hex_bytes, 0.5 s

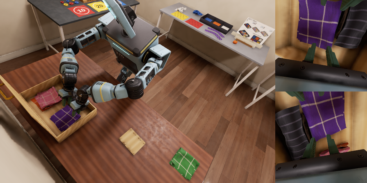R -330 938 588, -17 93 -32, -59 -36 -72, 32. L -248 937 516, -30 93 -21, 60 36 72, 30. Base. Camera 1005, 15 76 63, 98 -19 0

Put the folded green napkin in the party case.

83684757B858817826B688387C05727897FE7F9BA5800800800
